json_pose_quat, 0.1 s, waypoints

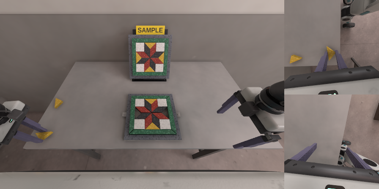R 300 -340 86, 0 0 -100, -100 0 0, 128. L 282 424 38, 0 0 -100, -99 -11 0, 31. Base. Head 0 53. Camera 144 0 500, 61 0 -79, 0 -100 0
{"right": {"position": [0.300, -0.340, 0.086], "rotation": [0.001, 0.706, -0.709, -0.001], "gripper": 0.128}, "left": {"position": [0.282, 0.424, 0.038], "rotation": [0.003, -0.744, 0.668, -0.001], "gripper": 0.031}, "base": [0.000, 0.000, 0.000], "head": [-0.001, 0.918]}

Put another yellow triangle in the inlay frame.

{"right": {"position": [0.300, -0.340, 0.087], "rotation": [0.002, 0.706, -0.708, 0.000]}, "left": {"position": [0.285, 0.412, 0.049], "rotation": [0.002, -0.748, 0.664, 0.000], "gripper": 0.022}, "head": [-0.002, 0.916]}
